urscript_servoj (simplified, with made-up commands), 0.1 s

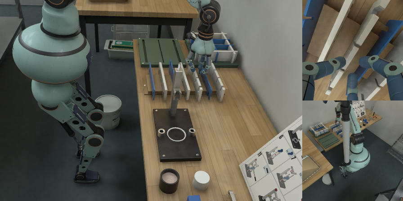R joints 20 43 83 3 47 -19, 529 -203 875, 0 -1 -100, 100 -5 0, 26, tips 0 -21 146, 18 10 147, -18 10 147. Torso joints 279. Base. Camera 145 -1206 1556, 14 76 -64, 99 -13 7
servoj([0.3511, 0.7478, 1.4521, 0.0538, 0.8153, -0.3379])
rq_move(208)
set_thumb([0.000, -0.021, 0.146])
set_index([0.018, 0.010, 0.147])
set_middle([-0.018, 0.010, 0.147])
set_torso([0.279])
set_base([0.000, 0.000, 0.0000])

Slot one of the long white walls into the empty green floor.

servoj([0.3491, 0.7773, 1.4656, 0.0560, 0.7721, -0.3393])
rq_move(228)
set_thumb([0.000, -0.016, 0.145])
set_index([0.011, 0.006, 0.144])
set_middle([-0.011, 0.006, 0.144])
